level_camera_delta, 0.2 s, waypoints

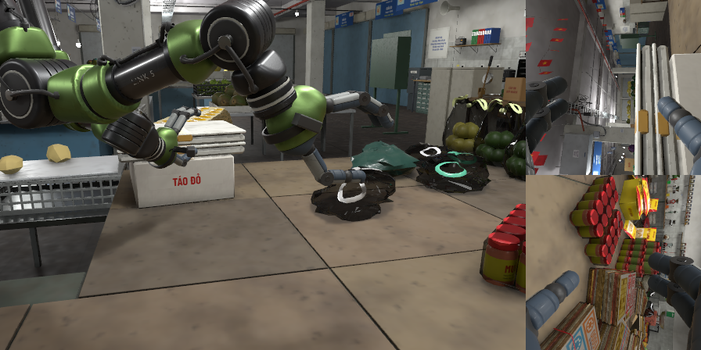R 144 110 571, 88 37 29, 35 -93 12, 65, tips 0 -41 145, 12 40 147, -12 40 147. L -174 157 1020, 42 -15 89, -7 98 19, 85, tips 0 51 146, 12 -50 146, -12 -50 147. Camera 380, 0 25 97, 100 0 0

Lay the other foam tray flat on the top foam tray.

done
